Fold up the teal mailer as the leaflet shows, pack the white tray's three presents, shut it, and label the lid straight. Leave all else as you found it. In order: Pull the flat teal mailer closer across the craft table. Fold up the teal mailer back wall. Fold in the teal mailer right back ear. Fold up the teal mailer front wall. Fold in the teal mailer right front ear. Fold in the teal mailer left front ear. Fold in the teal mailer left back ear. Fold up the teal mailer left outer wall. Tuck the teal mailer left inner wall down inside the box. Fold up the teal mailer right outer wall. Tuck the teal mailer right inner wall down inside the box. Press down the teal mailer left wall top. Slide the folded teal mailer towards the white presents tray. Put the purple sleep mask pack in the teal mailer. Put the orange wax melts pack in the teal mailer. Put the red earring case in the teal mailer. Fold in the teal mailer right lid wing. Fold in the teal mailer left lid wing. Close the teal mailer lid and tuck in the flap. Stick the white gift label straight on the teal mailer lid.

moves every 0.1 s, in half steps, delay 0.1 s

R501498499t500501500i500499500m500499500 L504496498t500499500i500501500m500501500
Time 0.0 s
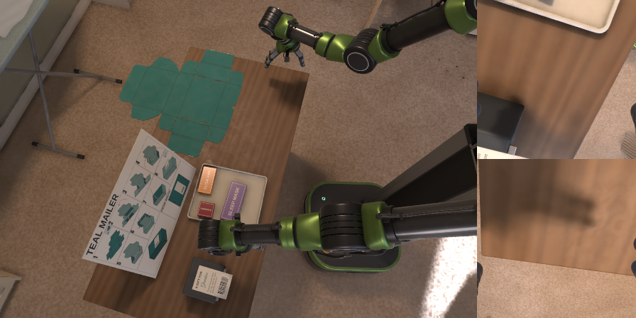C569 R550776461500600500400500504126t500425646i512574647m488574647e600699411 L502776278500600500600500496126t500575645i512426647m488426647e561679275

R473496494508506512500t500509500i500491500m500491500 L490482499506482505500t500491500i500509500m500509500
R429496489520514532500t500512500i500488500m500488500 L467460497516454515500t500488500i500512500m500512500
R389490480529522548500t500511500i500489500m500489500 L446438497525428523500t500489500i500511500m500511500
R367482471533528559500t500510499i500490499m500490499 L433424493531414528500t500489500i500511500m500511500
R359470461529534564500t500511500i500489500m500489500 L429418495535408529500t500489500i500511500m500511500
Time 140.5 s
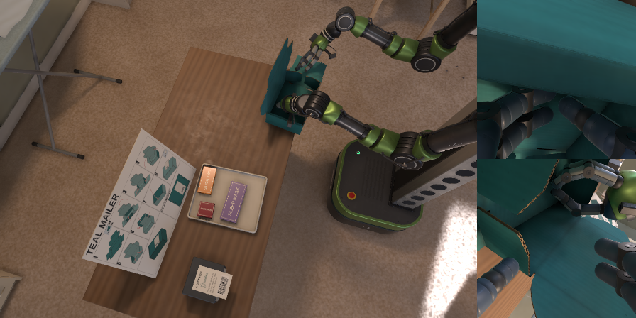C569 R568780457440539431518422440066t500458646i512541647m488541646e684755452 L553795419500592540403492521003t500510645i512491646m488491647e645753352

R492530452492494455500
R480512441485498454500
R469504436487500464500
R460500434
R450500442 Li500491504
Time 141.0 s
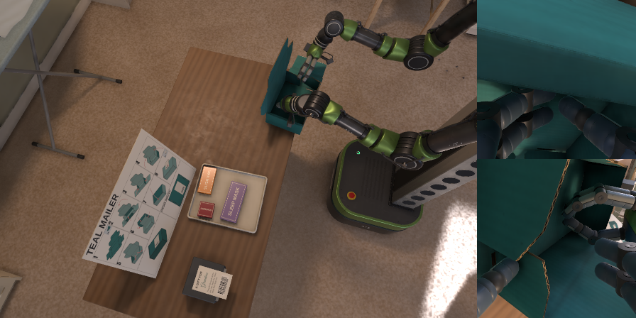C569 R564784446452548427499416445066t500458646i512541647m488541646e673753453 L553795419500592540402492521003t500510645i512491646m488491647e645753352

R445500450
R442502466t500500499
R445502477
R454502488
R464502495
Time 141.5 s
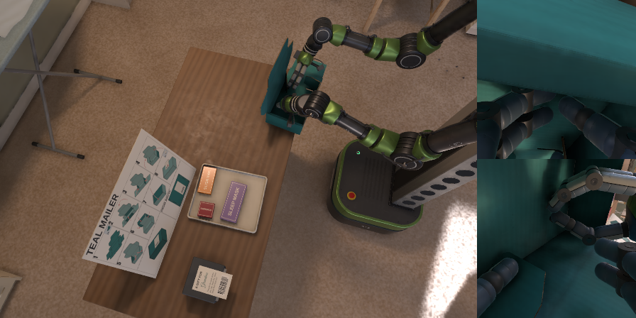C569 R554784440453549426498416446066t500458645i512541647m488541646e664750453 L553795419500592540403492521003t500510645i512491646m488491647e645753352

hold
R494500500 Li500490505
R521498503t500501501
R549496509
R569496525
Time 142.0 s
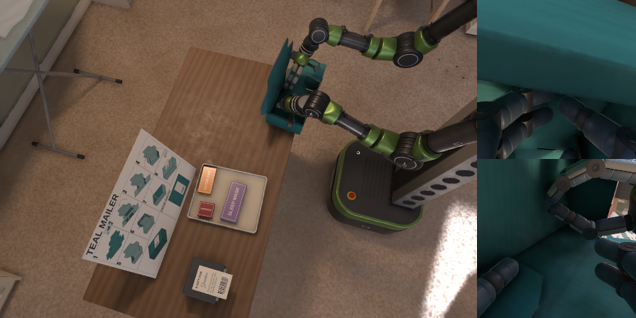C569 R554784440453549426498416446065t500458646i512541647m488541646e664750453 L553795419500592540403492521003t500510645i512491647m488491647e645753352

R577496543500500503500
R569500560503500508500
R557502571508500518500t500499500
R541500567514500532500
R531498555516500536500
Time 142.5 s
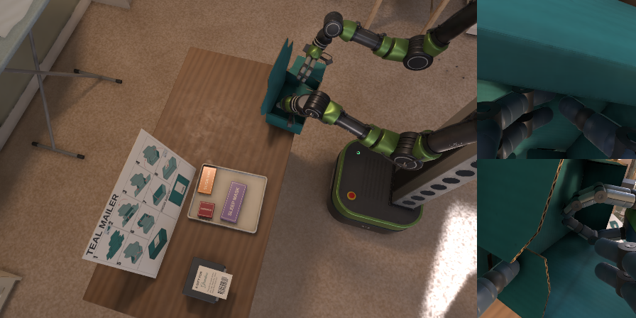C569 R567784451449547428504418443065t500458646i512541647m488541646e677754453 L553795419500592540403492521003t500510645i512491647m488491647e645753352

R537498528506504517500
R548500503492508488500
R560502484480510463500
R561502474475510450500 Li500489504
R536502473480504457500
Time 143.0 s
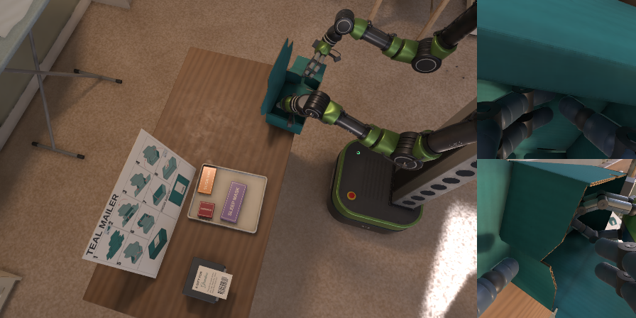C569 R576784453448547429497416446066t500458646i512541647m488541646e684755451 L553795419500592540403492521003t500510645i512491647m488491647e645753352

R504500471486498471500
R476500464492492482500
R461500454495488487500
R463500439496484486500 Li500489505
R471498431496484486500
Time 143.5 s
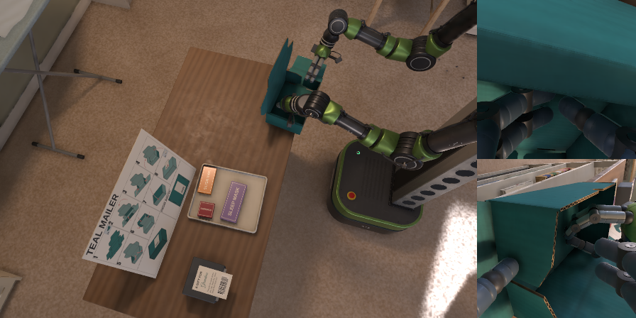C569 R574784445459549423486414452066t500458646i512541647m488541646e676754453 L553795419500592540403492521003t500510645i512490646m488491647e645753352

R485498427495484487500
R498498428497484489500
R511500434495486490500
R519500444497488492500
R519500458
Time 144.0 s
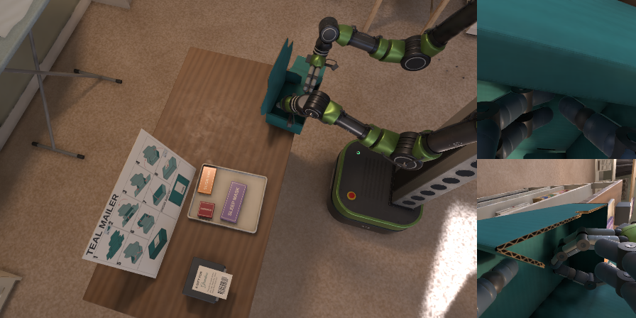C569 R573784432471550419484413452066t500457646i512541647m488541646e671752451 L553795419500592540403492521003t500510645i512490646m488491647e645753352

R518500471t500501499
hold
R505500494
R490500517500504503500
R476500541502506504500
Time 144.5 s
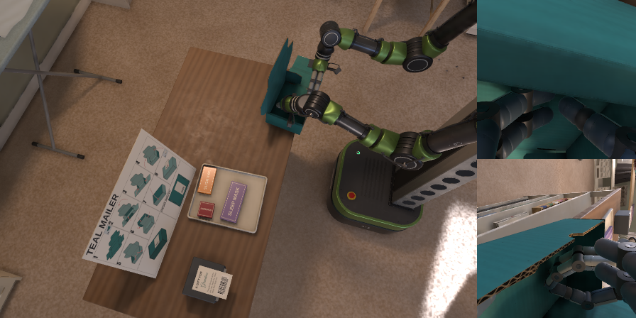C569 R575784429472550418484413453066t500458645i512541647m488541646e672753451 L553795419500592540403492521003t500510645i512491646m488491647e645753352

R476500568503512508500
R486500584505516513500t500500501
R507500590506520514500
R527500586505520515500
R540500569505518513500 Li500489506
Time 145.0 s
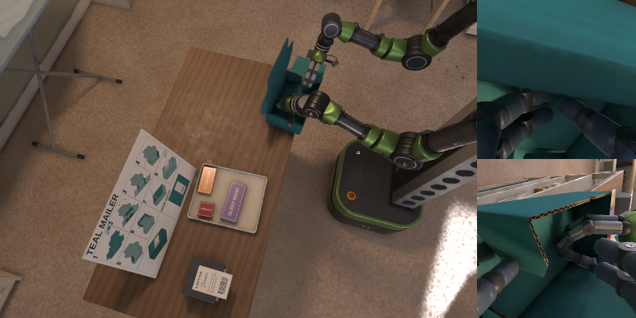C569 R574784444461550423486414452065t500458646i512541647m488541646e675753453 L553795419500592540403492521003t500510645i512490646m488491647e645753352

R543500550503516511500
R534500528
R519500512502506504500 Li500489505
hold
R501500501
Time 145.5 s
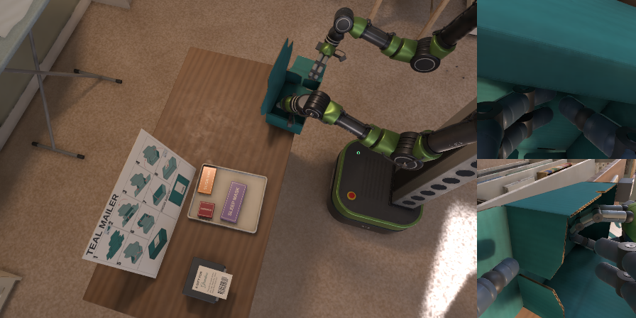C569 R579784450453549427487414451065t500458646i512541647m488541646e683755452 L553795419500592540403491521002t500510645i512491647m488491647e645753352

Li500488504
R500500500
R503498500494502500500t500503500i500497500m500497500
R522492506470518500500t500505500i500496500m500496500
R543486512440534497500t500503500i500497500m500497500
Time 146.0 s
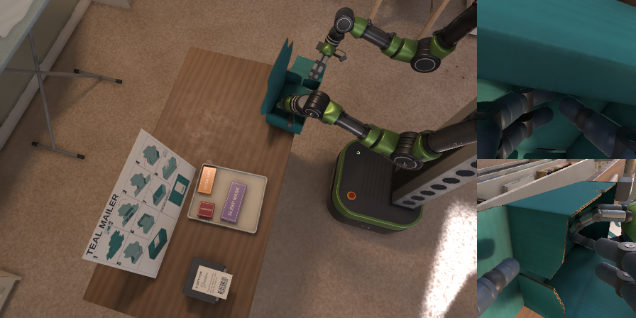C569 R580783451451546426486412455061t500460646i512539647m488539647e684755452 L553795419500592540403492521003t500510645i512490647m488491647e645753352

R560482517418550495500t500507499i500495499m500495500
R570482518405556495500t500499500i500500499m500499500
R573494518401558496500i500501500
R573510518401558496500t500497500
R567530515401560496500m500501500
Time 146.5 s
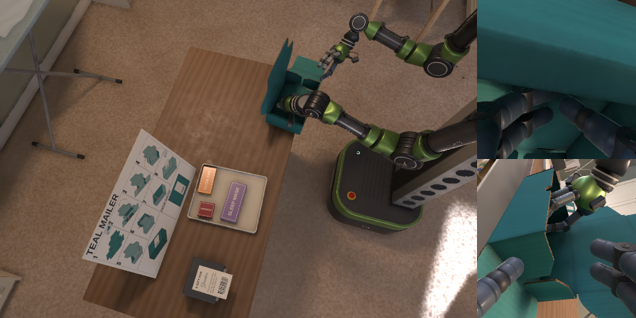C569 R592781454426504433478404518058t500461646i512538646m488537647e700757445 L553795419500592540403491521003t500510645i512491647m488491647e645753352

R560546511399560495500
R551558509398560496500
R547564508398560496500
R543566506401560496500
R540568507401560496500
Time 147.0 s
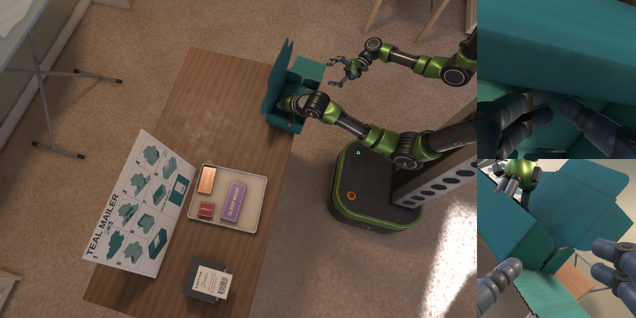C569 R602790457407474476497439579059t500461645i512538647m488537647e712755434 L553795419500592540403491521003t500510645i512491647m488491647e645753352

R531570507401560496500
R522570509401560496500
R504566514405556495500 L503518497
R487560515411552494500
R478550512427542494500
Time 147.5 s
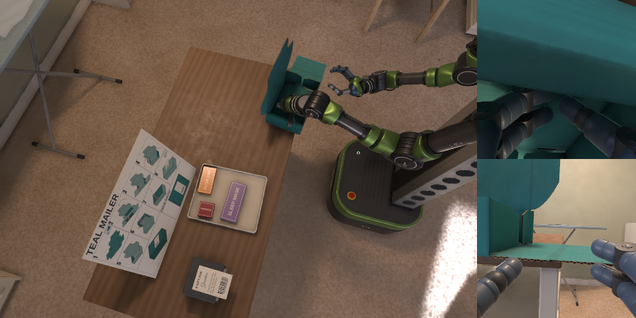C569 R605802460408477530532498595059t500461645i512538647m488537647e719754438 L553795419500592540403491521003t500510645i512491647m488491647e645753352

R483534506
R492518503477514495500
hold
hold
R499500499
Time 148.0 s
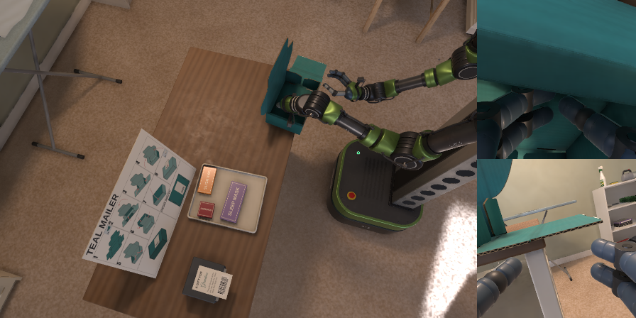C569 R603806461412487545543516589059t500461645i512538647m488537647e719754442 L553795419500592540403491521003t500510645i512491647m488491647e645753352

hold
hold
R479498508
R460498518
R443496524
R436496526
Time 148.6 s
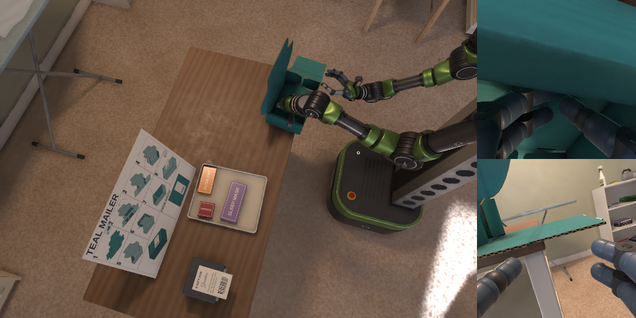C569 R598806463412486545543516589059t500461645i512538647m488537647e715755443 L553795419500592540403491521003t500510645i512491647m488491647e645753352

R435496527
R436492526503500497500
R454480521519498491500
R474462514537496483500
R486450506554490479500
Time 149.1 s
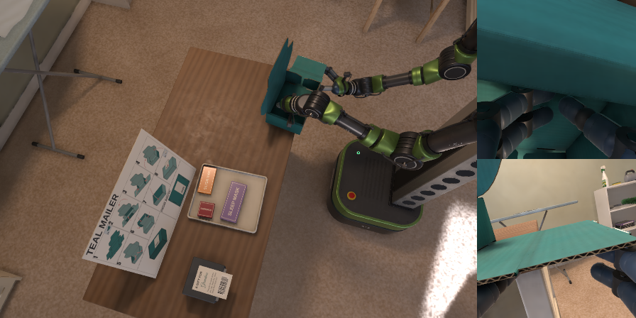C569 R588803468411486543542508590059t500461645i512538647m488537647e709756443 L552795419500592540403492521003t500510645i512490647m488491647e645753352

R489444503563488476500
R487444499566484478500
R486446495567484480500
R483450490569486484500
R482456484570488488500t500498500
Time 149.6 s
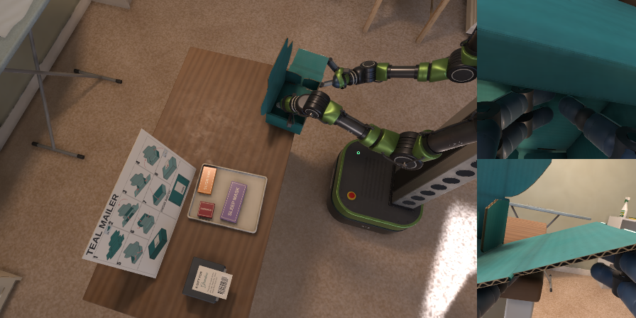C569 R586793467405484527531463587058t500462645i512538647m488537647e715755439 L553795419500592540403491521003t500510645i512491647m488491647e645753352

R483460480570486491500
R482462475570484494500t500498501
R483466474571480499500
R483470471570474507500
R482474470568468511500t500498500
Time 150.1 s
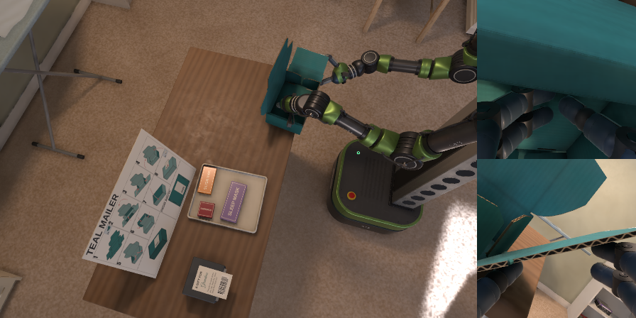C569 R583786463403479508521426563058t500462646i512538647m488537647e716755439 L553795419500592540403491521003t500510645i512491647m488491647e645753352

R483476468568464511500
R481478467567460507500
R481480467567456501500
R480482468563452496500 Li500489504
R480484468563452490500t500497500
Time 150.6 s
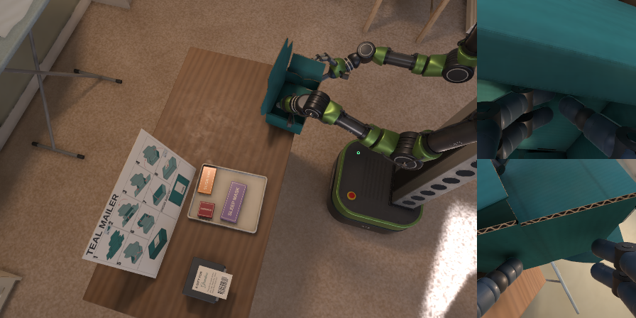C569 R579781456406480472512405529059t500461646i512538647m488537647e709756440 L553795419500592540403491521003t500510645i512491647m488491647e645753352

R482488470563458481500
R483490471565466476500
R485494472566474468500
R486494471569478466500t500498500 Li500489505
R483498471569482463500
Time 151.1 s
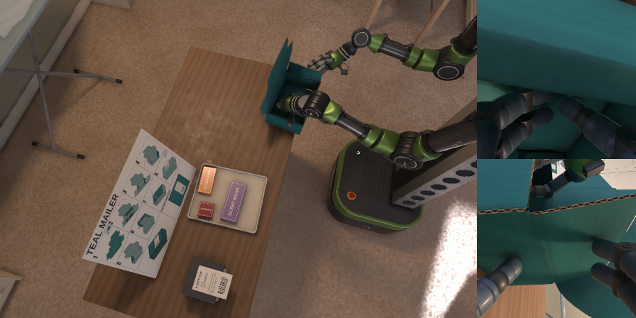C569 R576780451415512449494401486061t500460645i512539647m488537647e702757444 L553795419500592540403491521003t500510645i512491646m488491647e645753352

R485500472569484463500i500499500
R485502472569488463500t500501500
R485506472570490461500t500502500i500499500
R485508472569490460500i500499500
R486512474570490458500
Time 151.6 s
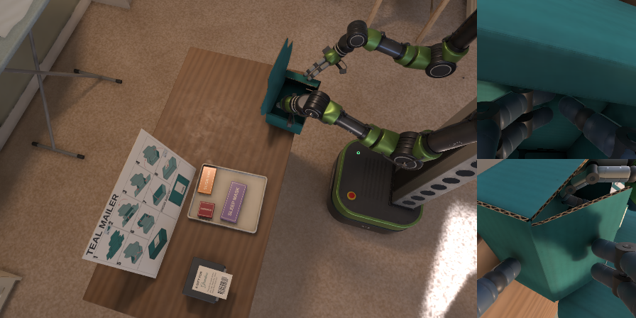C569 R574781447427555458474422443060t500460645i512538646m488537647e692757447 L553795419500592540403491521003t500510645i512491646m488491647e645753352

R485516475569490457500i500499500
R487520475566492457500
R491518481548494468500
Ri500499501
hold
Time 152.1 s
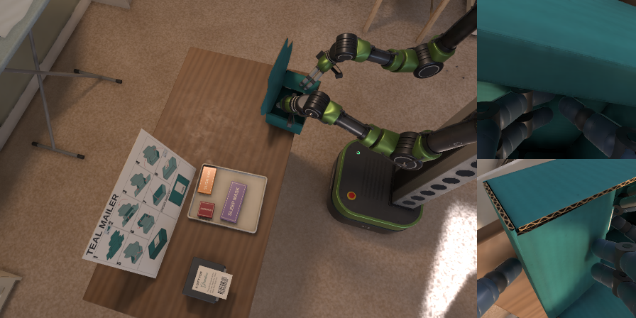C569 R572784444445582481462456419059t500461645i512538646m488537647e679755445 L552795419500592540403492521003t500510645i512490646m488491647e645753352

Li500489505
hold
hold
hold
R501510499508500494500t500505500m500495500 Li500489506
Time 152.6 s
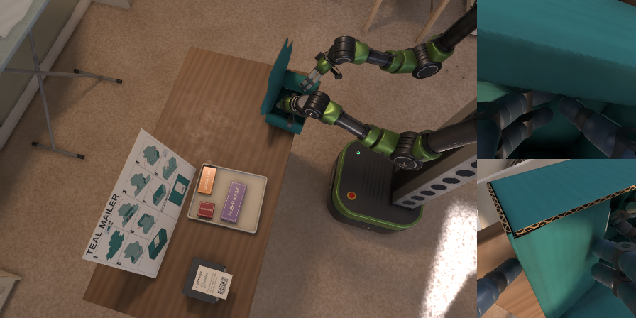C569 R572785444447583482462457418059t500461645i512538647m488537647e678754444 L552795419500592540403492521003t500510645i512490646m488491647e645753352

R500520500516498488500
R500528500522498482500t500499500m500495500
R497530500525498482500t500498500i500499499m500495500 Li500488505
R496528502525498482500m500495500
R497528503525498482500m500495500
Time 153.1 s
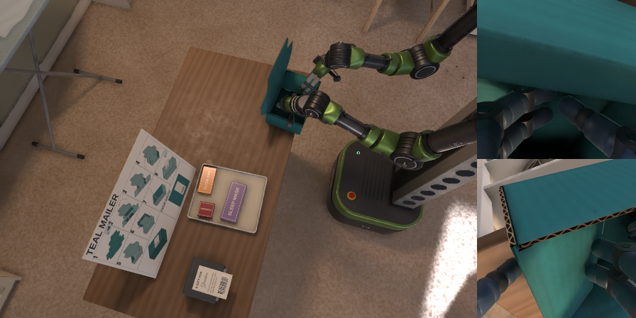C569 R572789444455589492460472413055t500462645i512538646m488531647e673753443 L553795419500592540403491521003t500510645i512491647m488491647e645753352

R499526504523498483500t500505499i500496500m500496499 Li500488504
R499524504523498483500t500506499i500496500
R500522506522500485500t500506500i500496500m500497500
R499518504521500486500t500505500i500496500m500496500
R500516506519500488500t500504500i500496500m500495500
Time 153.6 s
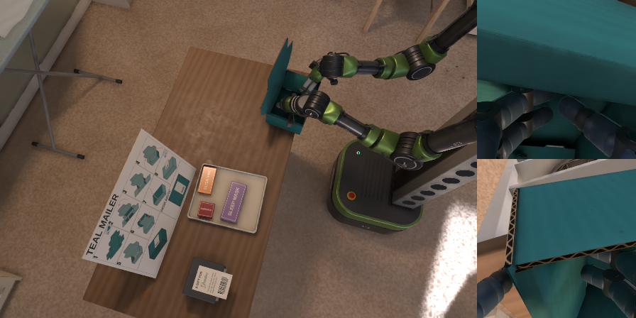C569 R572793445465593505458489410045t500468645i512533646m488527646e668752441 L552795419500592540403492521003t500510645i512491647m488491647e645753352

R502514507516500488500t500504500i500496500m500495500
R502510507514500491500t500504500i500496500m500495500
R503508508t500504500i500496500m500495500
R503506508506500497500t500504499i500496499m500495499
R505504510t500504499i500495499m500494499
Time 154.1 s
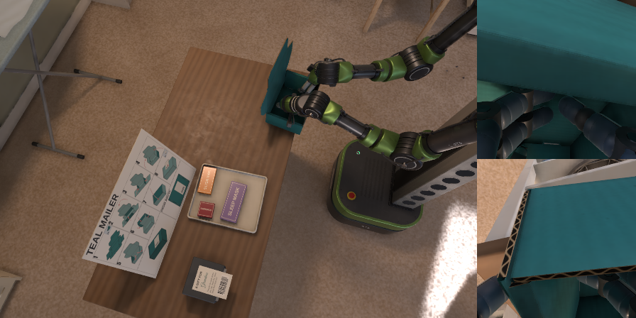C569 R572795446470595513458499409034t500474645i512529646m488523646e666751439 L552795419500592540403492521003t500510645i512490647m488491647e645753352

Rt500504499m500494499
hold
hold
Ri500497500
hold
hold
Li500489504
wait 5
R503502506494500503500
R503502506487500505500
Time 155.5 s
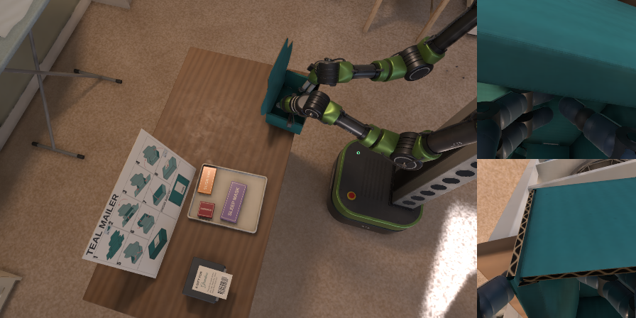C569 R572795447470595513458499409030t500478644i512527646m488523646e666751440 L552795419500592540403492521003t500510645i512490646m488491647e645753352

R503500508482502508500
R503498508479502508500t500501500i500496500m500492499
R503496508481502509500t500502499i500496499
R503494506483500509500t500504499i500494499m500489498
R502496504489500506500t500505499i500493498m500489497
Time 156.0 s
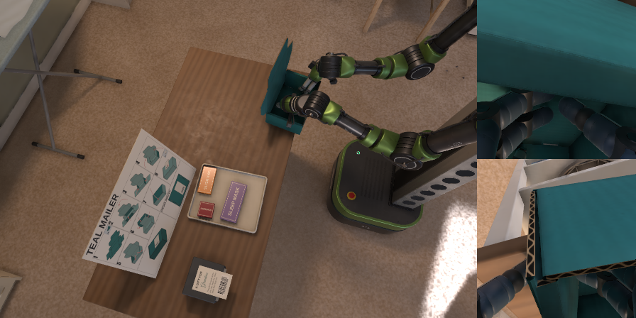C569 R573795448466594502458487410028t500479643i512525646m488523647e670752442 L552795419500592540403492521003t500510645i512490646m488491647e645753352

Rt500505500i500493499m500488497
Rt500505499i500492498m500487496
Rt500505498i500491498m500486496
Rt500507498i500490498m500485496
Rt500507498m500484496
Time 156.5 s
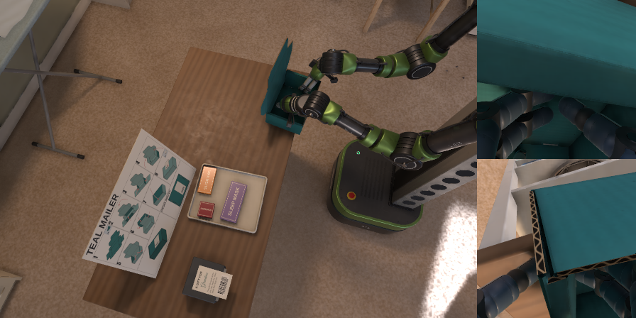C569 R573795447464593499459483410022t500483643i512522646m488521647e671753442 L552795419500592540403492521003t500510645i512490646m488491647e645753352

Rt500508497i500490497m500484495
Rt500509497i500489497m500483495
Rt500510496i500489496m500483494
Ri500488496m500482494
Rt500511496m500482493
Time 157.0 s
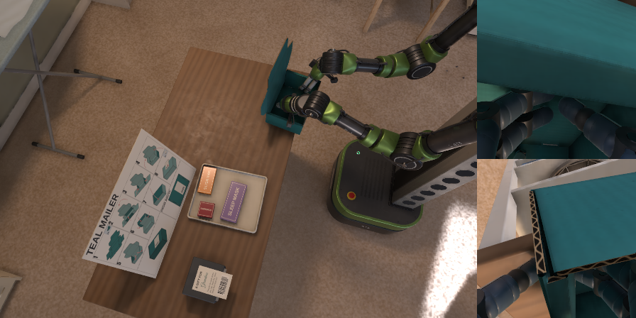C569 R573795447464593499459483410020t500483643i512522646m488521648e671753442 L552795419500592540403492521003t500510645i512490646m488491647e645753352

Rt500512495i500487496m500481493
R502498504499502501500
R502496504492502503500t500513494i500486495m500480492
R502494504486502506500t500515494i500485495m500479492
R502492504481500509500
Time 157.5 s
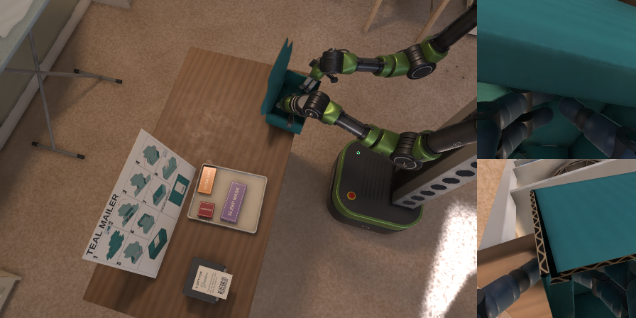C569 R573795448463593496459480411016t500485642i512518645m488517647e671753443 L552795419500592540403492521003t500510645i512490646m488491647e645753352

R502490504479500511500t500516493m500480492 Li500490505
R500490503481500509500t500517493i500489496m500481493
R500488500483500509500t500518492i500490496m500481492
R499490499489500506500t500517492i500492497m500485494
Rt500518491i500491496m500483493
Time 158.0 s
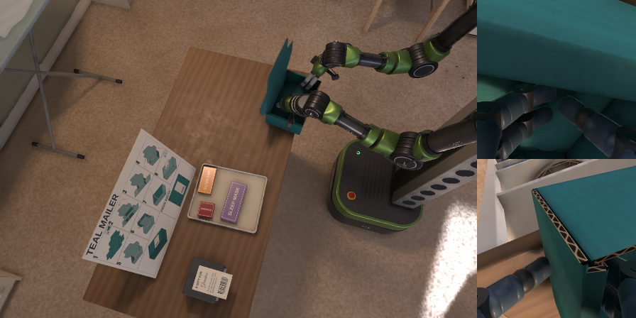C569 R573794448458590486461468414004t500488642i512509643m488511646e675754445 L553795419500592540403492521003t500510645i512491646m488491647e645753352

Rt500519491i500490496
Rt500520490i500489496m500482492
Rt500521489i500489495m500481491 Li500489505
Rt500522489i500488495m500480491
Rt500523488i500487494m500479490
Li500488505
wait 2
R498500496504500498500
R498504496510500495500
R497508494517500494500t500524487i500486493m500479489
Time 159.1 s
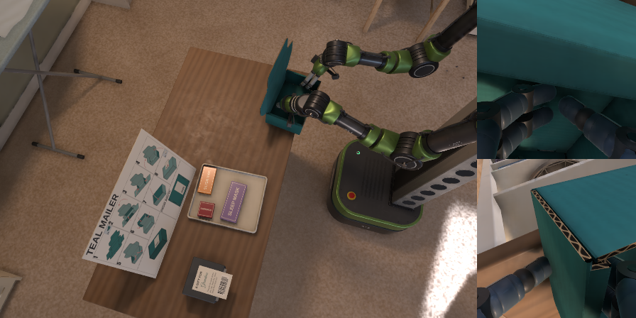C569 R573794448458590486461468414003t500488642i512508644m488510646e674754445 L552795419500592539403492521003t500510645i512491646m488491647e645753352

R497508494518502492500
R498508493514502494500
hold
R498506496504500498500 Li500487505
hold
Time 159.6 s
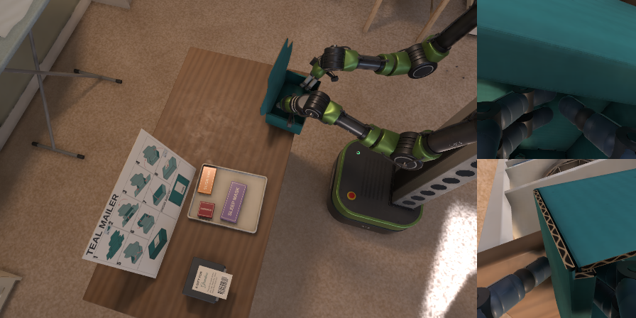C569 R573795448461592494459477412003t500489642i512508643m488510646e672753443 L553795418500592540403491521002t500510645i512491646m488491647e645753352

hold
hold
Rt500518491i500489495m500485493
Rt500506497i500496498m500495498
Rt500499500i500501500m500501500 Li500486506
Rt500498500i500502500m500502500
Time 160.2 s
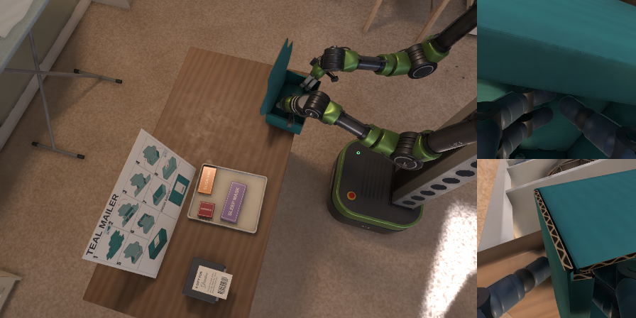C569 R573795448461592495459477412005t500488642i512509643m488510646e672753443 L553795418500592540403491521002t500510645i512491646m488491647e645753352

Rt500497500i500503500m500503500
Rt500497500i500504500m500504500
Rt500489502i500511502m500513500 Li500486505
Rt500486503i500512503
Rt500489502
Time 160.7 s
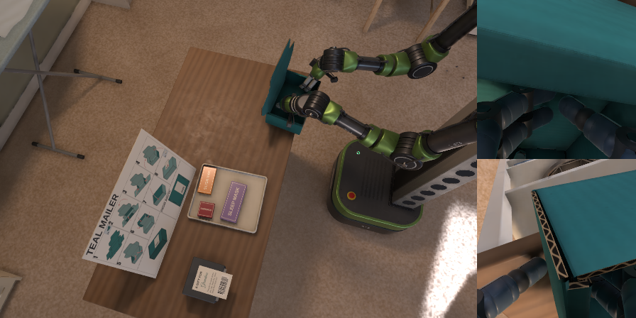C569 R573796448461592494459477412021t500479643i512516644m488518646e672753443 L552795418500592540403491521003t500510645i512491647m488491647e645753352

Rt500495502i500506502
Rt500497502
Rt500497502i500502500
R501502501501500499500t500496502
R502498507506500500500
R501486511513502501500t500495501
